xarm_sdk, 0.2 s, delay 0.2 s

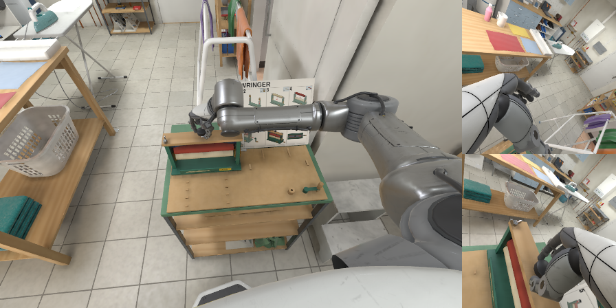R 647 -77 217, 1 0 -100, 84 55 1, 16, tips 16 37 131, 18 89 136, 7 47 80, -11 43 71. L 591 239 643, 61 -69 -39, -58 -72 37, 104, tips 9 10 133, 25 -112 135, 6 -113 135, -11 -113 131. Base. Head -17 52. Camera 129 -21 755, 59 -18 -79, -29 -96 0
right.set_servo_cartesian([646.9, -76.6, 217.2, 179.7, 0.1, 123.3])
right.set_gripper_position(127)
right.move_thumb(16.5, 36.5, 131.4)
right.move_index(17.6, 89.0, 135.6)
right.move_middle(7.0, 47.5, 79.7)
right.move_ring(-10.6, 43.2, 70.8)
left.set_servo_cartesian([591.2, 239.1, 643.2, 136.5, -57.4, -0.3])
left.set_gripper_position(850)
left.move_thumb(8.8, 9.9, 133.1)
left.move_index(24.9, -112.5, 134.8)
left.move_middle(6.5, -112.5, 135.3)
left.move_ring(-11.4, -113.3, 131.3)
base.move(0.0, 0.0, 0.0)
head.move(-17.1, 51.7)

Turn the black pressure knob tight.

right.set_servo_cartesian([684.5, -86.1, 216.0, 180.1, 0.3, 123.1])
right.set_gripper_position(198)
right.move_thumb(13.3, 21.3, 133.7)
right.move_index(15.7, 74.8, 134.7)
right.move_middle(7.0, 47.2, 79.5)
right.move_ring(-10.7, 43.9, 70.4)
left.set_servo_cartesian([590.6, 238.3, 643.8, 136.7, -57.4, -0.4])
base.move(-0.2, 0.0, -0.1)
